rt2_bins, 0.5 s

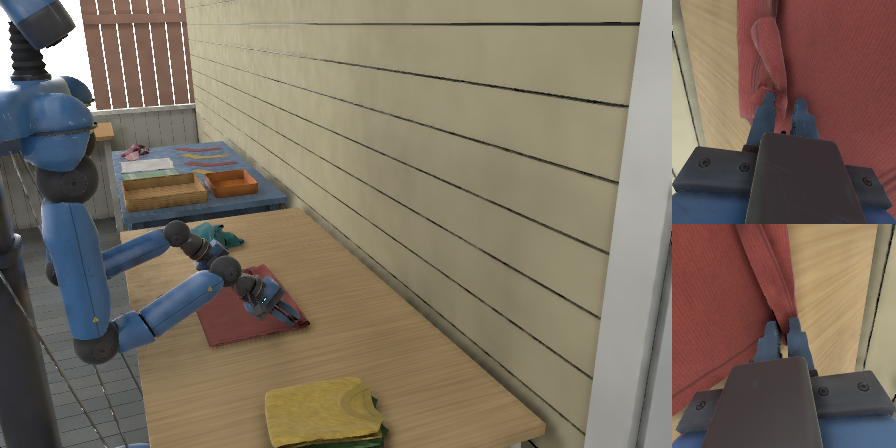R 540 -145 29, 71 1 -71, 71 1 71, 13. L 466 173 30, 70 0 -71, -71 -1 -70, 22. Base. Camera 158 -1468 753, 34 88 -33, 93 -37 -3

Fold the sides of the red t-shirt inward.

0 110 128 134 129 132 128 196 111 128 133 128 131 130 196 128 128 128
